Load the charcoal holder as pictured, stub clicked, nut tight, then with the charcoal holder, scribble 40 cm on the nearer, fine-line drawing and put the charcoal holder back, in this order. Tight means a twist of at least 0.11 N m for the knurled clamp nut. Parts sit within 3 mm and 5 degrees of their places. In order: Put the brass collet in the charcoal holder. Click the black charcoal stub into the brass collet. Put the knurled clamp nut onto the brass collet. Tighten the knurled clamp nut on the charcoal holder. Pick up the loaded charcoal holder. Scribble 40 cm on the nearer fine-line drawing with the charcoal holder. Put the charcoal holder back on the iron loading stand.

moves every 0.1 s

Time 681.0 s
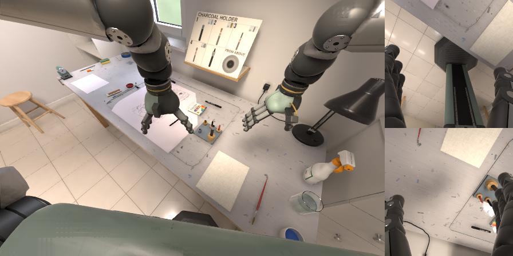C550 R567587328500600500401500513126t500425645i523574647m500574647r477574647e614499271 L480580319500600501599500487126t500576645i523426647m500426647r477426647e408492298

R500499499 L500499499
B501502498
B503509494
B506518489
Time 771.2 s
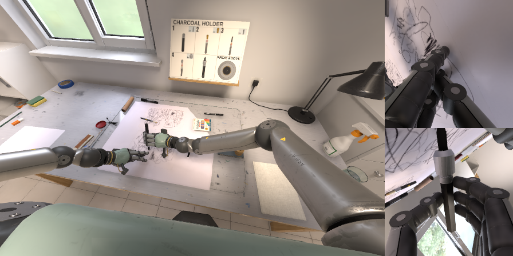C550 R438642355413526541451451428011t500484645i523513646m500513646r477513646e562580310 L430657331553576537437565457000t500472638i523492655m500461657r477492656e356552258

R503500504 Li500502499r500503499
R505500511 L500503498
R508500520 L500502498r500503498
R510499528
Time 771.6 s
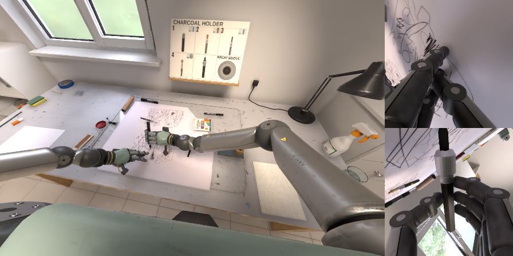C550 R440642360413526541451451428011t500485645i523514646m500513646r477513646e563580310 L430658331553576537437565457000t500472638i523491655m500461657r477491655e356552258

R512499531 L500502499
R512499530e495499500
R511499529e492500500 L500502498i500502500
R509497524e493500500
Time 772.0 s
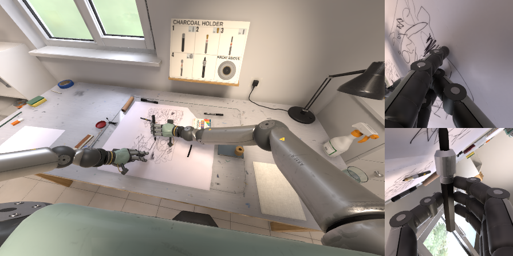C550 R445642374413526541451451428011t500484645i523514646m500513646r477513646e561580310 L430658331553576537437565457000t500472638i523491655m500461657r477491655e356552258

R506493513 L500503498
R501491499 Li500502500r500503500
R497491486
R493494473 L501502499i500502499
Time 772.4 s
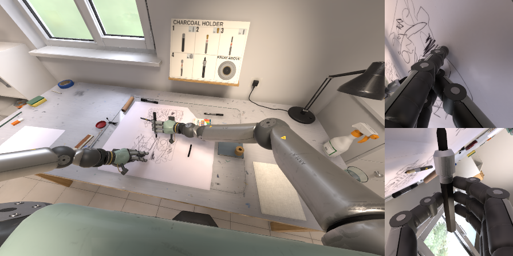C550 R445639374413526541451451428011t500484645i523513646m500513646r477513646e562578310 L430658330553576537437565457000t500472638i523490656m500461657r477490655e356552258

R489496461e505497501
R486498454e501499501 Lr500504499
R485500453e498502500
R488502465
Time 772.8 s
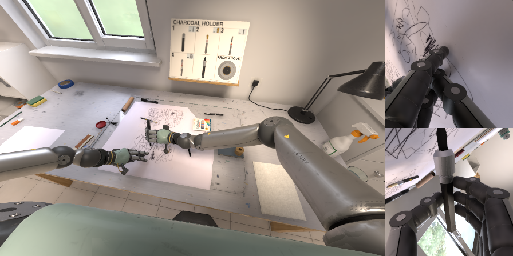C550 R440639357413526542451451428011t500484645i523513646m500513646r477513646e564577311 L430658331553576537437565457000t500472638i523491655m500461657r477491655e356552258

R494504482
R501506500
R506506511
R508504517
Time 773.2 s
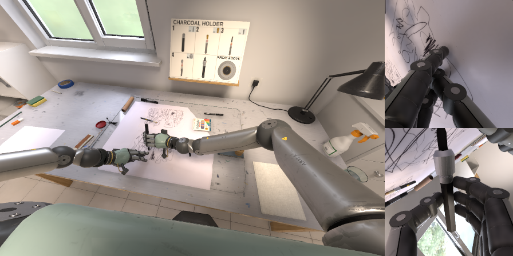C550 R439641355413526541451451428011t500484645i523513646m500513646r477513646e563579310 L430658331553576537437565457000t500472638i523491655m500461657r477491655e356552258

R511501523
R512500528
R513499531e497498501
R513499530e495498501 Lr500502500
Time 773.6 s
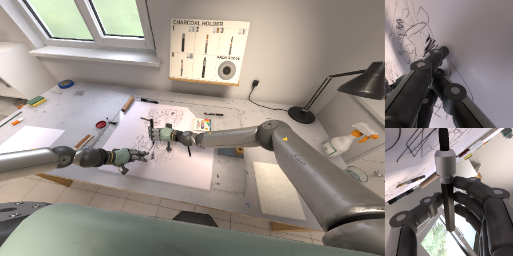C550 R443642366413526541451451428011t500485645i523513646m500513646r477513646e563579310 L430658331553576537437565457000t500472638i523491655m500461657r477491655e356552258

R513499529
R510499521
R505498510m500494498r500496498 L500502498i500502500
Lr500504499
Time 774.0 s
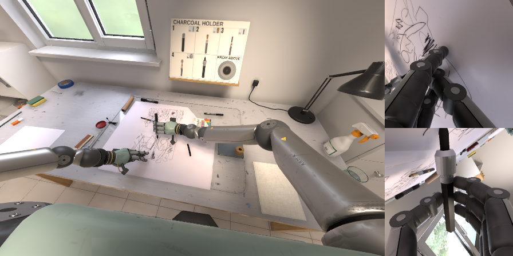C550 R447642376413526541451451428011t500484645i523514646m500513646r477513646e562580310 L430658331553576537437565457000t500472638i523490655m500461657r477490656e356552258

hold
hold
L501503498r500505498
hold
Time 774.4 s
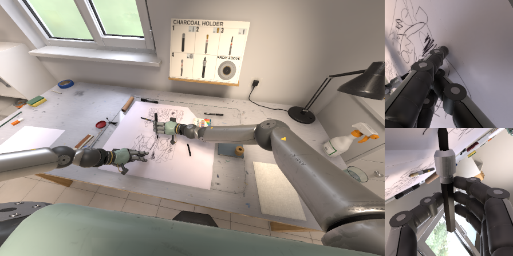C550 R447642376413526541451451428011t500485645i523514646m500513646r477513646e562580310 L430658331553576537437565457000t500472638i523490656m500461657r477490656e356552258

R502497501
R502493503 Li500503499r500505498
R500491496
R496492484
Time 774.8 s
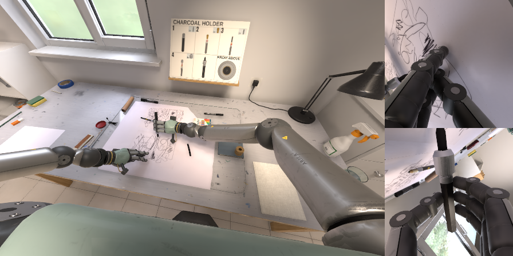C550 R447640376413526541451451428011t500485645i523513646m500513646r477514646e563578310 L430658330553576537437565457000t500472638i523490656m500461657r477490655e356552258

R490494470 L500502498r500505499
R486496460e502497501
R484499454e500499500
R483501454e496503499
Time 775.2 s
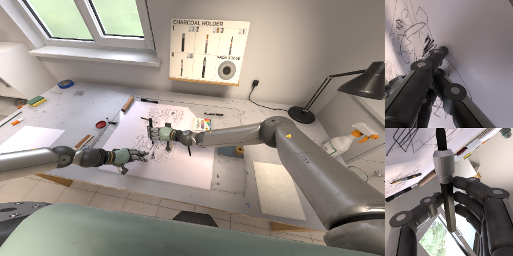C550 R442639360413526541451452428011t500485645i523513646m500513646r477514646e565577310 L430658331553576537437565457000t500472638i523490655m500461657r477490655e356552258

R488503468e496506498
R496504487e497507498 Lr500506499
R503506503e498504499 Li500504499
R506505512 L501503498
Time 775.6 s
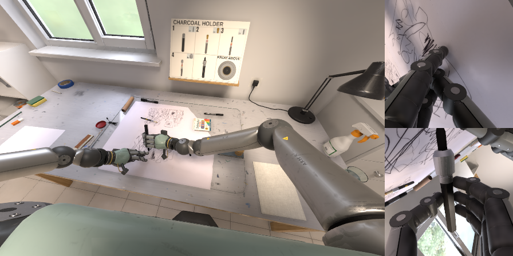C550 R439641353413526542451451428011t500485645i523513646m500513646r477514646e564579310 L430658331553576537437565457000t500472638i523490655m500461657r477491656e356552258

R509503519
R512501524 L500503498
R514500527
R515499530e498498501 L500502498
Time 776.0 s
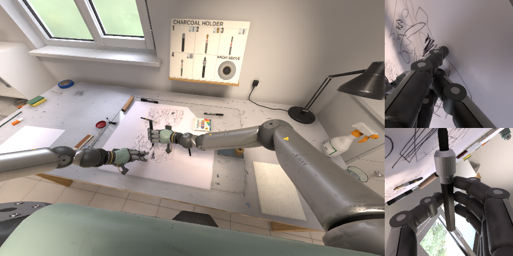C550 R443642363413526541451451428011t500485645i523513646m500513646r477514646e565579310 L430658331553576537437565457000t500472638i523491655m500461657r477491655e356552258

R515499530
R514498529
R510497520 L500503498
R506493510 Lr500505499
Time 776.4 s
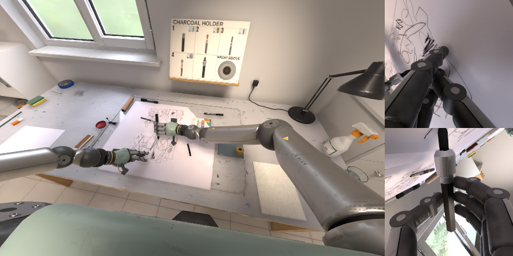C550 R449641375413526541451451428011t500485645i523513646m500513646r477513646e564579310 L430658331553576537437565457000t500472638i523491655m500461657r477491655e356552258

R500491497 L500502498
R495492484
R489494471e502494502
R485497461e500497501
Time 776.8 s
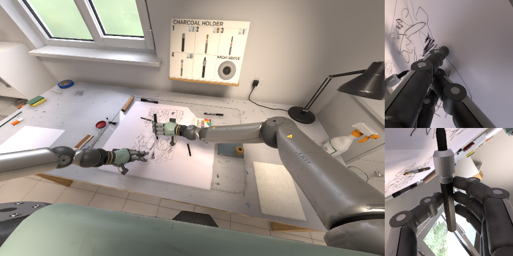C550 R447638369413526541451451428011t500485645i523513646m500513646r477514646e566576310 L430657331553576537437565457000t500472638i523491655m500461657r477491656e356551258

R481499455e497502500 Lr500504498
R481501455e494505499 Li500503500
R487502468
R495505487
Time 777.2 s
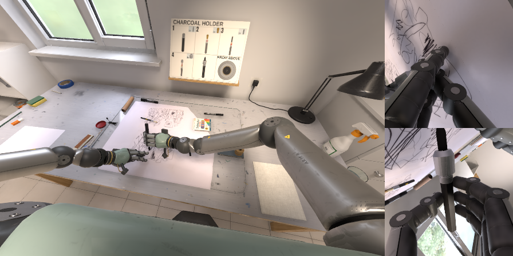C550 R439639352413526541451451428011t500485645i523513646m500513646r477514646e565578310 L430658331553576537437565457000t500472638i523491656m500461657r477492655e356552258

R503506503 Li500502500
R507505512 Li500503499
R511503519 Li500502499
R513501523 Li500503499r500502500
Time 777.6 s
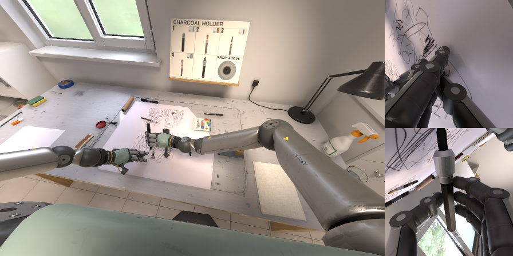C550 R441642357413526541451451428011t500485645i523513646m500513646r477514646e565579310 L430657331553576537437565457000t500472638i523493655m500461657r477493654e356552258

R516500527t500511495r500496499e501497501 Li500504499
R516499529 Li500503498
R516499529 Li500503498
R515500527 L500502498i500502498r500499500
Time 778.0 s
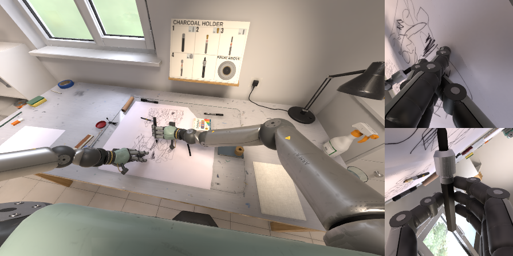C550 R448642369413526541451451428011t500485644i523514646m500514647r477514646e566579310 L430657331553576537438565457000t500472638i523494655m500461657r477494655e356552258

R510499518 Li500496499r500499501
R505498507 Li500498498r500498501
L500502498i500496499
Li500497501r500499500
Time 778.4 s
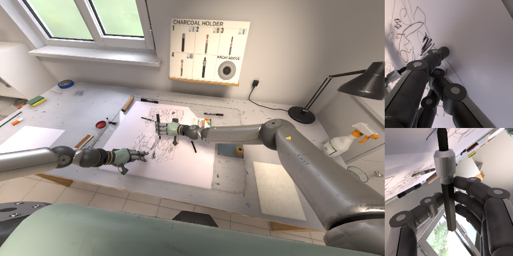C550 R451642374413526541451451428011t500485644i523514646m500514647r477514646e566579310 L429658330553576537437565457000t500472638i523491654m500461657r477490656e356551258

R500499499 Li500499502r500497500
L501502499r500497500
Li500503500
R501496501 L501503498i500502500
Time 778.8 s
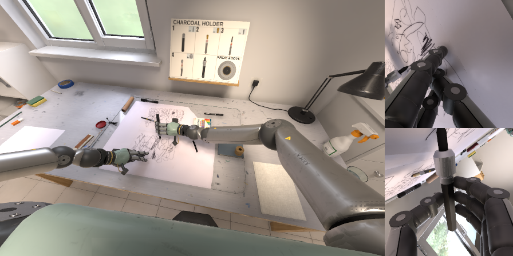C550 R450642374413526541451451428011t500485644i523513646m500514647r477514646e566579310 L430658331553576537437565457000t500472638i523490656m500461657r477490656e356552258

R502493502 Lr500497500
R500491496 Lr500497499
R495492485e502493502 L501502499i500502499
R488494472e500494502 Lr500496499
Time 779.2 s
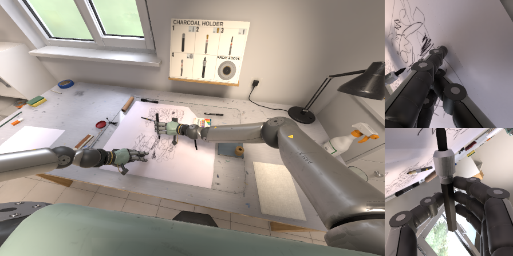C550 R450639372413526541451451428011t500485644i523513646m500514647r477514646e567577310 L430658330553576537437565457000t500472638i523489656m500461657r477488656e356552258

R483497461e498499501 Li500503499r500500498
R480500456e496503499 L500502498r500503500
R480501457e493506499 Li500504499r500505500
R486503469e493506499 Li500505499
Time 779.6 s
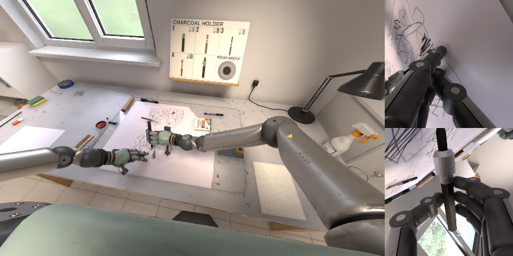C550 R441639355413526542451451428011t500485644i523513646m500514647r477514646e566577310 L430658330553576537437565457000t500472638i523488656m500461657r477489655e356552258

R495505487 L501502499i500506499r500503500
R503505504 Li500506499
R508505512 Li500507499r500503500
R512503518
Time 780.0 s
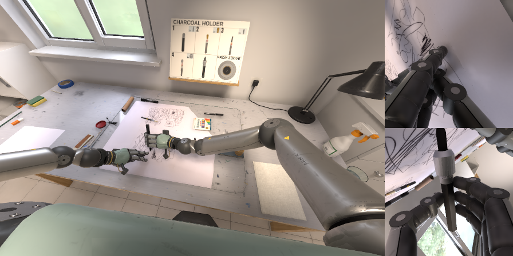C550 R441641354413526541451451428011t500485644i523513646m500514647r477514646e565579310 L430658331553576537437565457000t500472638i523489656m500461657r477490656e356552258

R514501523 Li500507498
R516499527 Li500506498
R517499528t500510496m500492497r500495499e501497501 Lr500503499
R517500528e499497501 L500502498i500506498
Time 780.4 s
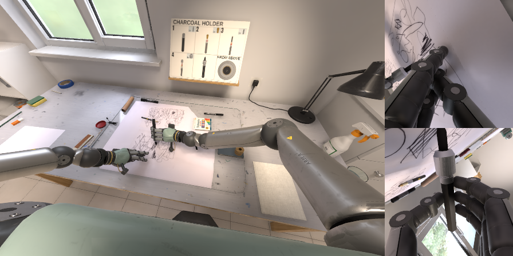C550 R447642365413526541451451428011t500485644i523513646m500514647r477514647e567578310 L430658331553576537437565457000t500472638i523490656m500461657r477491656e356552258

R516499527 Li500506498
R513496520
R508492511 L500502498
R500491497 Li500506498
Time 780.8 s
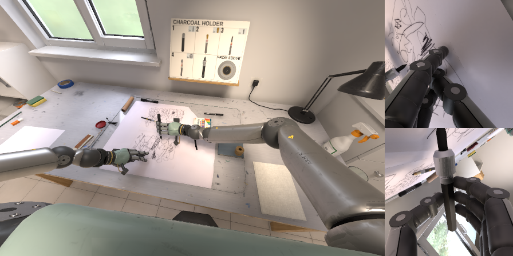C550 R452640374413526541451451428011t500485644i523513646m500514647r477514647e568577310 L430658330553576537437565457000t500472638i523491655m500461657r477491655e356552258

R493492484
R486494472 Li500506499
R481496462e496499501 L500503498i500506499
R478499457e493502500
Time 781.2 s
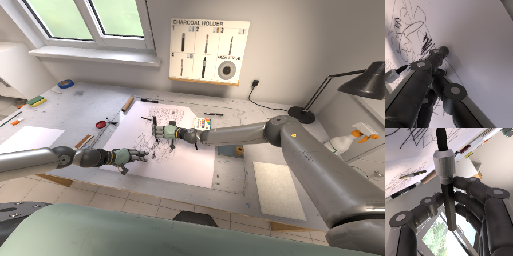C550 R447638363413526541451451428011t500485644i523513646m500514647r477514647e568576310 L430658331553576537437565457000t500472638i523491655m500461657r477491655e356552258

R477501457e491505499
R484504470e490507499
R494505488 L500502498
R504505503
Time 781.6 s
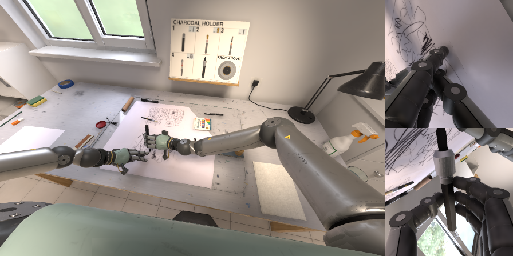C550 R440640351413526542451451428011t500485644i523513646m500514647r477514647e565578310 L430658331553576537437565457000t500472638i523491656m500461657r477490656e356552258

R509505511
R512503518
R515500522
R517499525 Lr500504499
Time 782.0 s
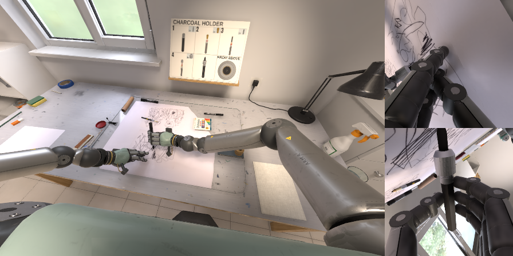C550 R445642359413526541451451428011t500485644i523513646m500514647r477514647e567578310 L430658331553576537437565457000t500472638i523491655m500461657r477490656e356552258

R519499527e503497501
R519499528e501497501
R518499526e503502499
R512499518e503505498
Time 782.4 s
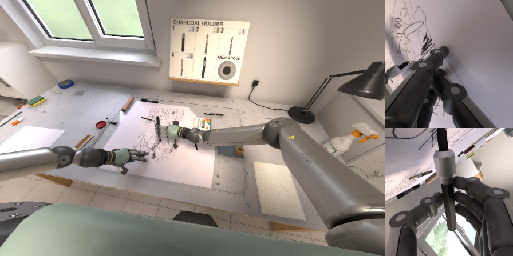C550 R452642371413526541451451428011t500485644i523513646m500514647r477514647e569578310 L430658330553576537437565457000t500472638i523491655m500461657r477491655e356552258

hold
R502499500
hold
Rt500509497r500494498
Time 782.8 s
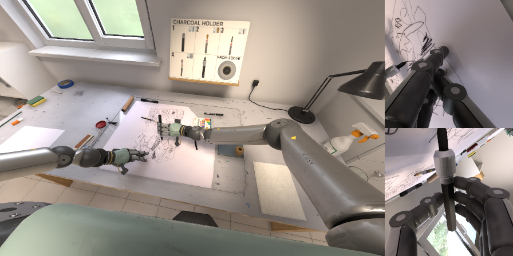C550 R454642372413526541451451428011t500485644i523513646m500514647r477514647e570578309 L430658330553576537437565457000t500472638i523491655m500461657r477491655e356552258

hold
hold
hold
hold
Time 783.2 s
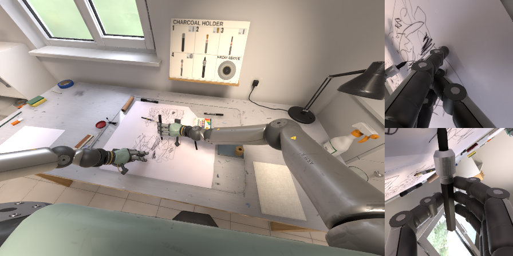C550 R454642372413526541451451428011t500485645i523513646m500513647r477514647e570578309 L430657330553576537437565457000t500472638i523491655m500461657r477491655e356552258

hold
hold
hold
Lr500504499
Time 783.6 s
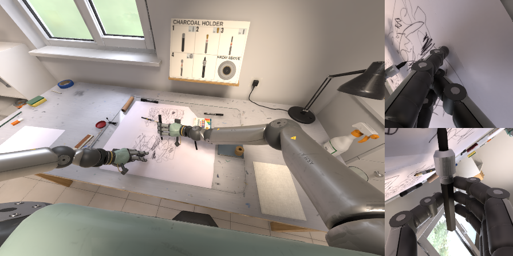C550 R454642372413526541451451428011t500485645i523513646m500513647r477514647e570578309 L430658330553576537437565457000t500472638i523491655m500461657r477491655e356552258

hold
hold
hold
hold
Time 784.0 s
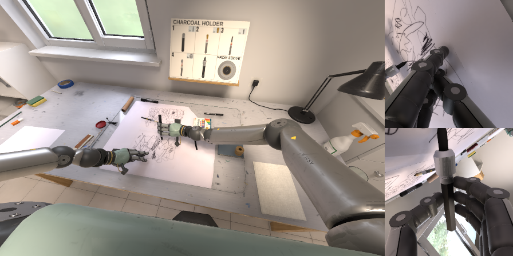C550 R454642372413526541451451428011t500485645i523513646m500513647r477514647e570578309 L430657330553576537437565457000t500472638i523491655m500461657r477491655e356552258

hold
hold
hold
hold
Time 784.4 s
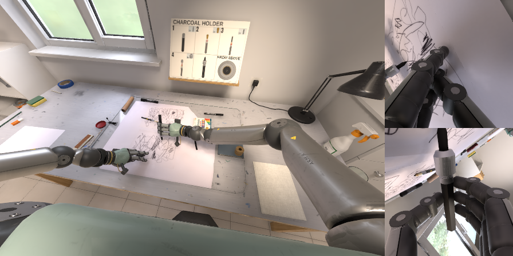C550 R454642372413526541451451428011t500485645i523513646m500513647r477514647e570578309 L430657330553576537437565457000t500472638i523491655m500461657r477491655e356552258

Li500505499
hold
Lr500505499
hold
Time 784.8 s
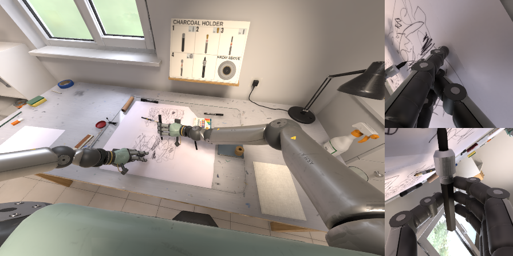C550 R454642372413526541451451428011t500485645i523513646m500513647r477514647e570578309 L430657330553576537437565457000t500472638i523491656m500461657r477491656e356551258

Li500505498
hold
hold
hold
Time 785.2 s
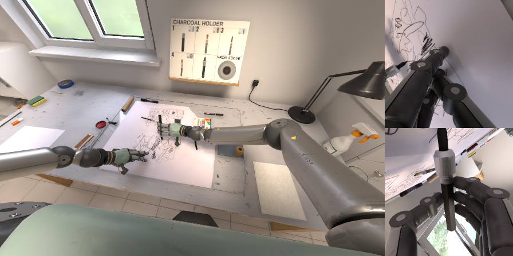C550 R454642372413526541451451428011t500485645i523513646m500513647r477513647e569578309 L430657331553576537437565457000t500472638i523491655m500461657r477491656e356552258

L500503498
hold
Li500504499
Rt500510496i500495499m500493497 Lr500504498
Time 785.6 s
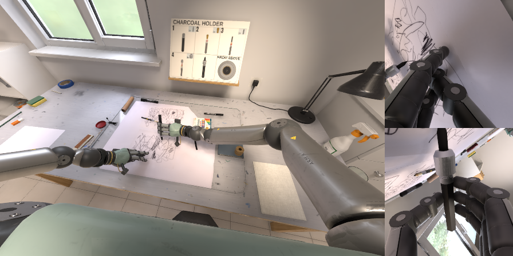C550 R454642373413526541451451428011t500485645i523513646m500513647r477513647e569578309 L430658331553576537437565457000t500472638i523491655m500461657r477491656e356552258

hold
hold
Lr500504499
hold
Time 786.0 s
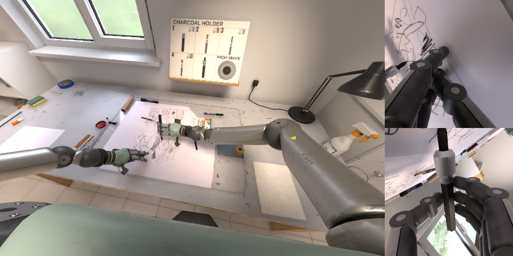C550 R454642372413526541451451428011t500485645i523513647m500513647r477513647e569578309 L430658331553576537437565457000t500472638i523491655m500461657r477491655e356552258

Li500504500
hold
hold
L501502499i500503499
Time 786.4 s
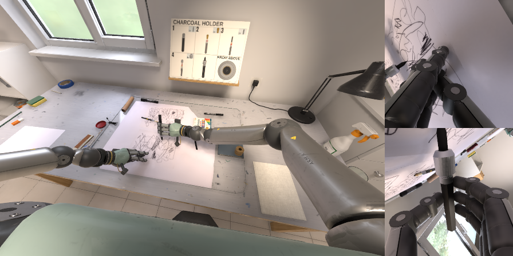C550 R454642373413526541451451428011t500485645i523513647m500513647r477514647e570578310 L429657330553576537437565457000t500472638i523491656m500461657r477491655e356551258

Li499500500
hold
Li500501499r500502500
Li500499500
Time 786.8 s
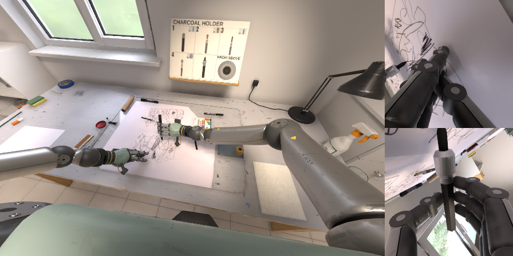C550 R454642373413526541451451428011t500485645i523513647m500513647r477514647e570578310 L430657330553576537437565457000t500472638i523492656m500461657r477492655e356551258

hold
Li500498499
Li500498499r500501500
R500498499t500516493i500492497m500490496r500491496 Li500497499
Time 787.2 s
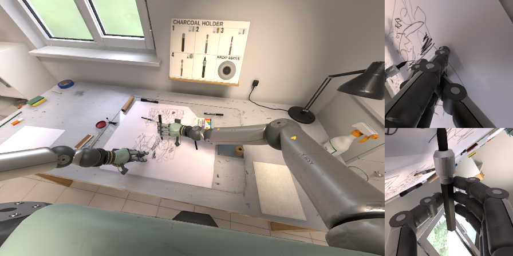C550 R454642373413526541451451428011t500485645i523513647m500513647r477514647e570578310 L430657331553576537437565457000t500472638i523492655m500461657r477492655e356551258

R500496499t500521490i500489496m500487495r500488495
R500488500t500522489m500487494 L501501499i500495499r501500500
R501478500i500489495m500487494 L501499499i500497498
R503470499499501501500 L501492499i500501500
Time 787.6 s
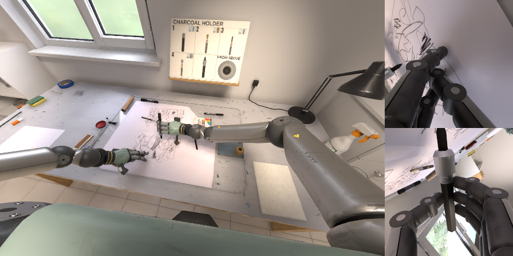C550 R454637373413526541451451428010t500485644i523513647m500513646r477513646e571575310 L430657330553577537437564456000t500472638i523489654m500461657r477491656e356551258

R507466497497501502500r500488495e515478503 L501483499i500504500
R516465494492503505500e524478500 L499475500i500502501r500500499
R527470490486506509500e533487495 L495471501i500503500r500499500
R538478487480509514500e543496488 L490469505i500500501
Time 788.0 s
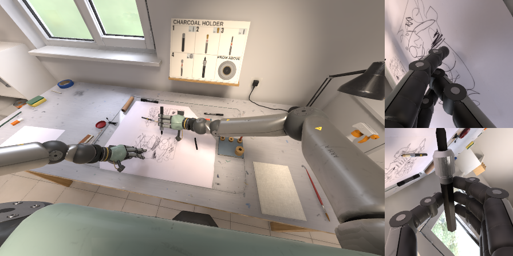C550 R460624370413525543451439437010t500485644i523512646m500513646r477513646e583567310 L429648331553577537437564456000t500472638i523491655m500461657r477492655e356545255

R546488484476510517500 L484469508t500491493m500522499
R549495483473510518500 L480471509m500522498
R550499483473510519500e546513472 L478475510m500521498
R550499483473510520500e544511469 L477481511t500492494
